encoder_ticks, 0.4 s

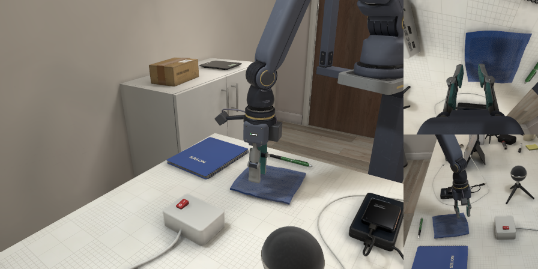R joints -7 51 -8 105 15 24 46, 528 0 825, 1 -1 -100, -85 -53 -1, 32. Camera 945 504 1209, -44 -80 -40, -87 50 -5
1972,2630,1953,3242,2220,2323,2566,32

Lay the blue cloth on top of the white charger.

1979,2659,1962,3251,2236,2296,2573,32
